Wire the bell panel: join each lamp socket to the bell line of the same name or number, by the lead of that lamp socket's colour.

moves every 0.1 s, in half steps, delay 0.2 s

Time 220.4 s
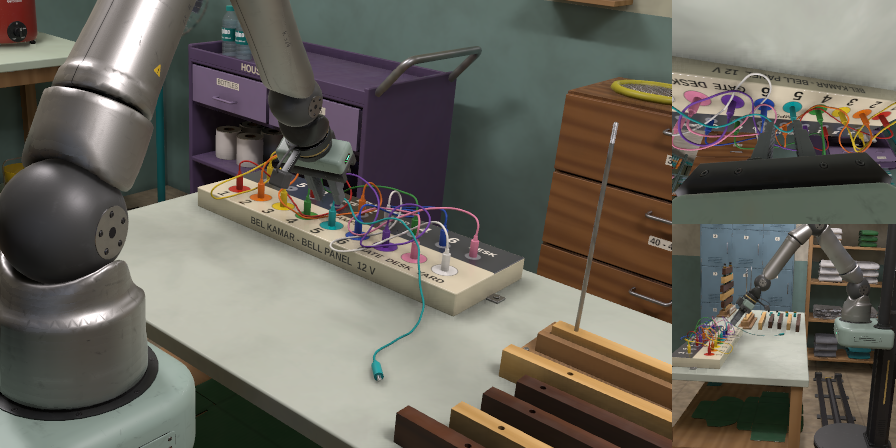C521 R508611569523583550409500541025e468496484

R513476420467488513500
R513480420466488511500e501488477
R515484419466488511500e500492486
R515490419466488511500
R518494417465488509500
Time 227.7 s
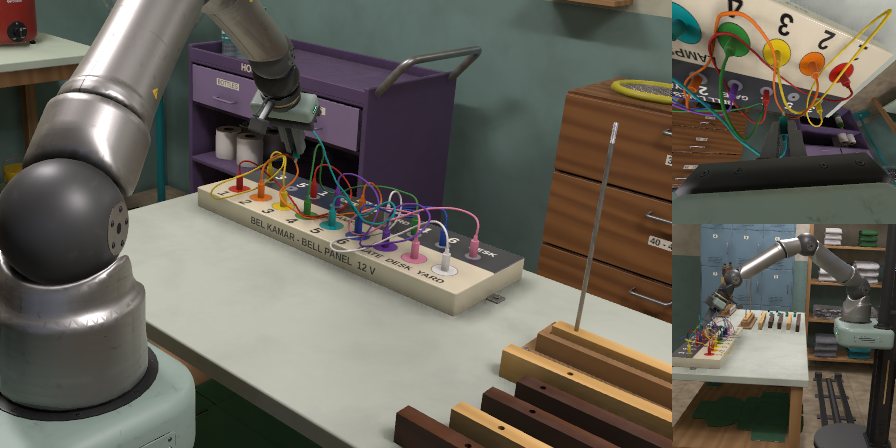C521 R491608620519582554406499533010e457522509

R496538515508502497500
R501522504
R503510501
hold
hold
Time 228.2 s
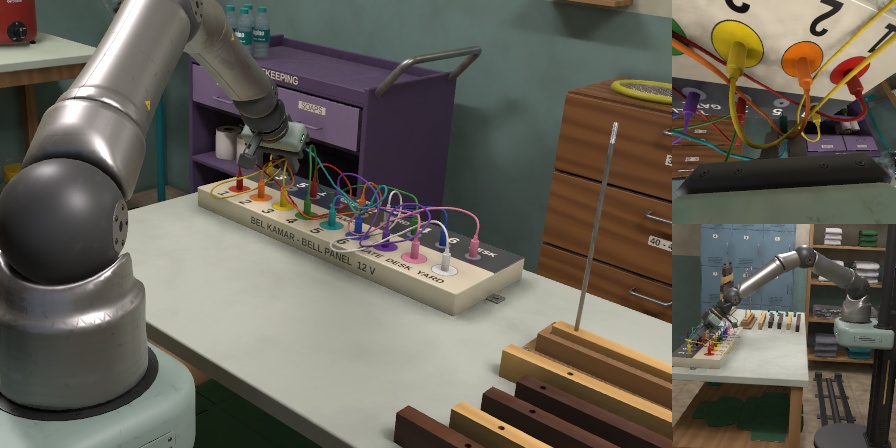C521 R489620628524574562407500537010e452533515

R500500500
hold
hold
R499510498
R501520497
R501522497
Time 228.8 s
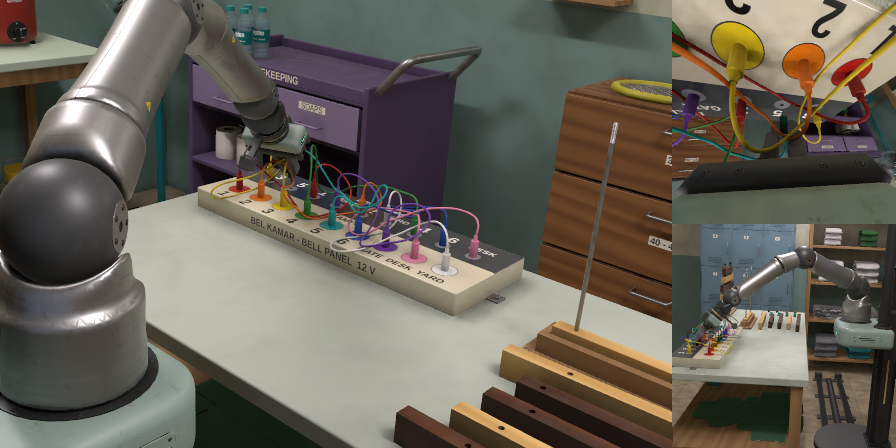C521 R489621628524574562407500537010e452534515

R499518498
R499518498
R499522498
R499526498
R499532498
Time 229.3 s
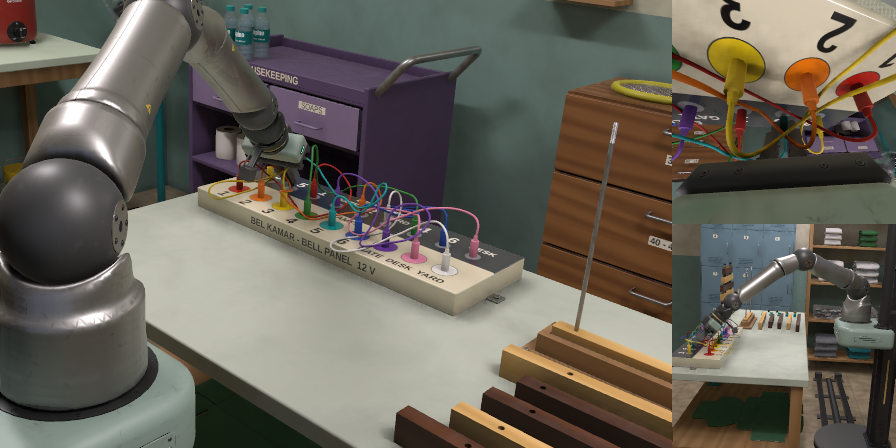C521 R489625628525574563407500537010e452536516

R499532498
hold
R499510498496500501500
R500496500
R500494500
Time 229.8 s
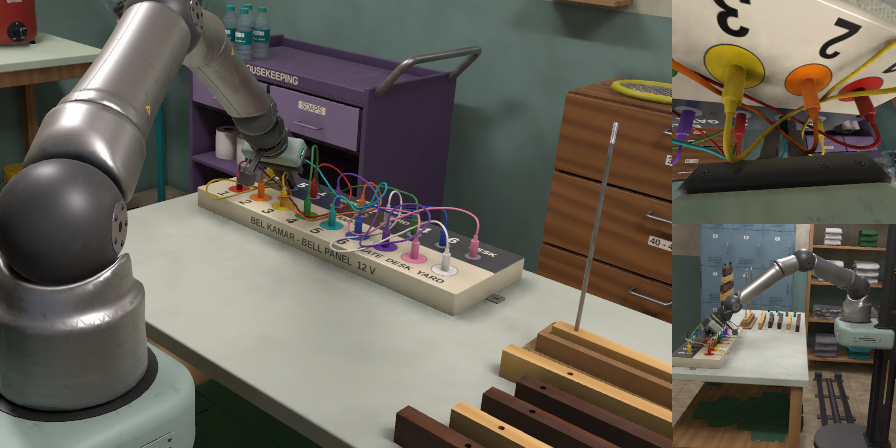C521 R489626628525573564407500537011e452537517

R500492500
hold
hold
R500498500
R500502500502500499514
hold
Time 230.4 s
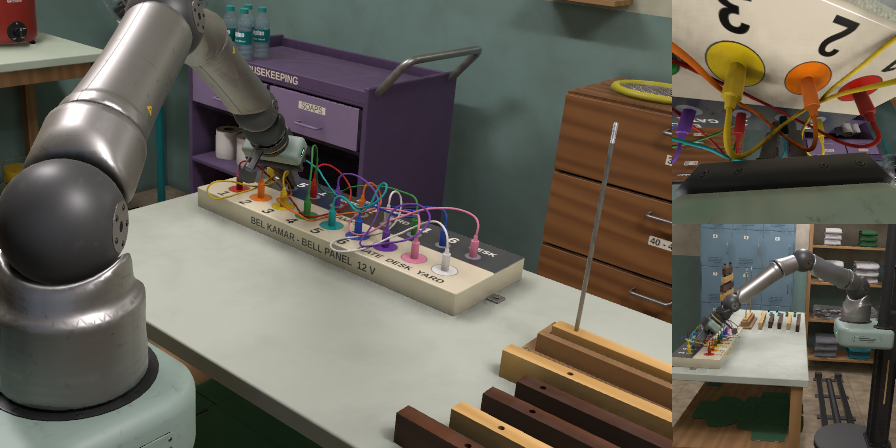C521 R489626628524575562407500537011e452537517

hold
hold
hold
hold
R497490492
R496474483
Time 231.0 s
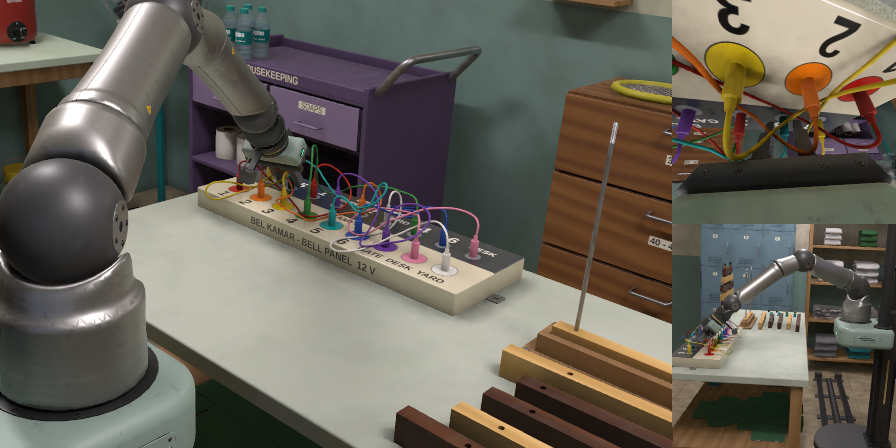C521 R489626628525574562407500537025e452537517

R493452468500502500500
R490438454498506501500
R489434437495510503500
R487440429493514505511
R490448422492516503500
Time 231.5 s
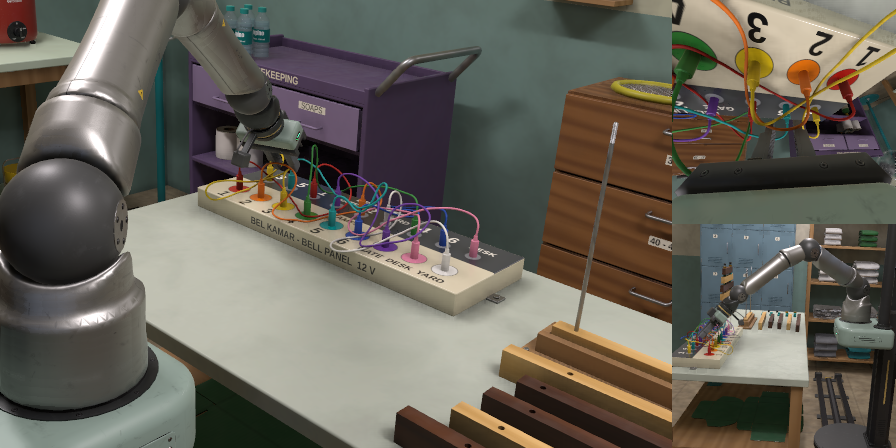C521 R487615620526575561408500539025e449526512

R491454416492518503523
R492462411493520505500
R491466409493518505514
R490472408492518503500
R491478409491518504506
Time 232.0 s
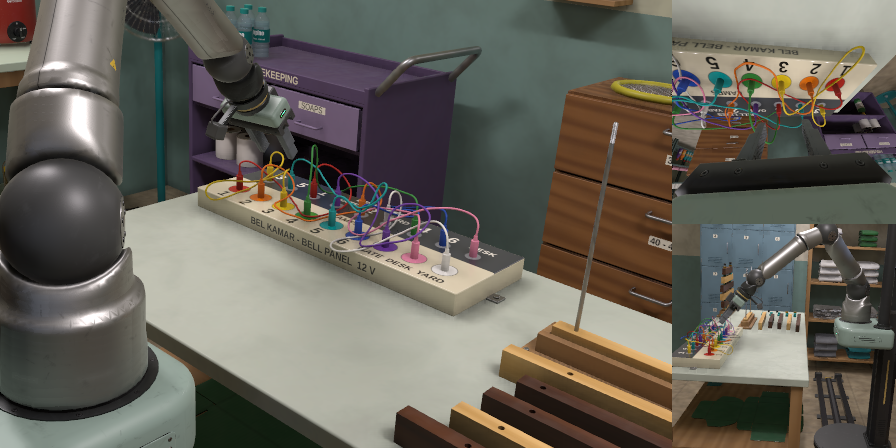C521 R484602597532579552415499553063e437507498

R491482416493516505500
R493486427495514503500
R494490449495512503500
R497496471
R499500488
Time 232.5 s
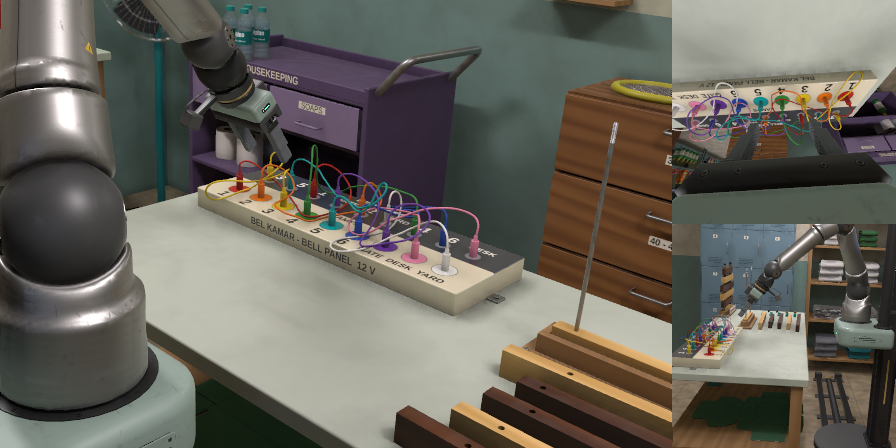C521 R481597575536583543424500564070e429495484

R499500496
hold
hold
hold
hold
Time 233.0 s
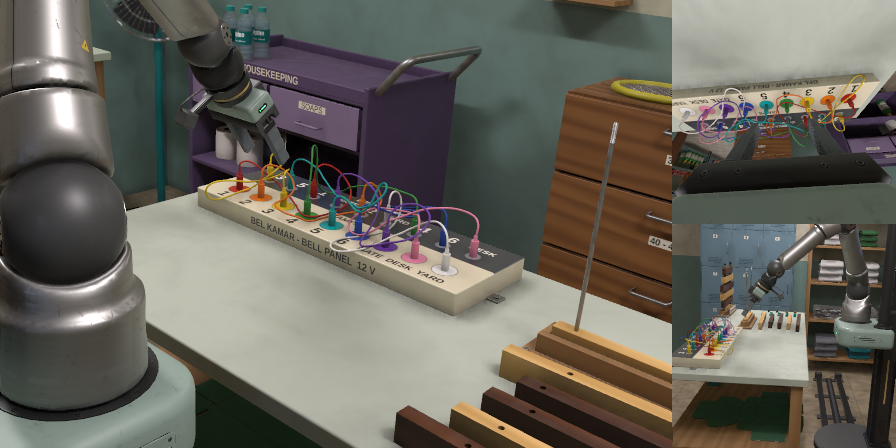C521 R481596572536584541425500566070e427494482

hold
hold
hold
hold
hold
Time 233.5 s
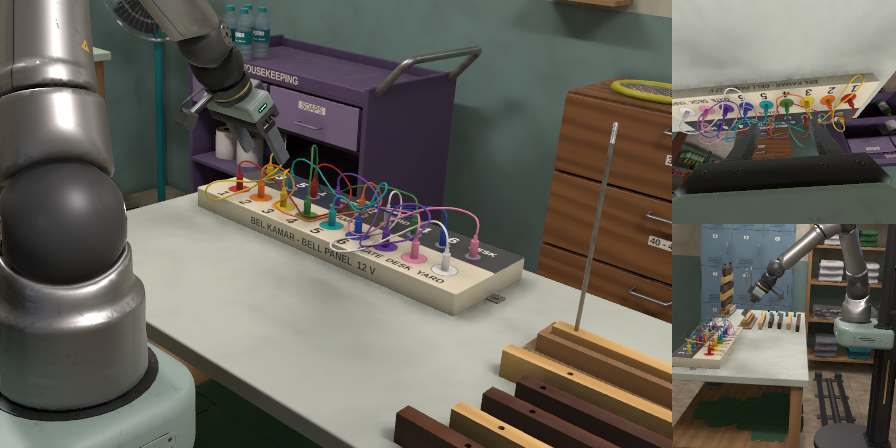C521 R481596572536584541425500566070e427494482

done
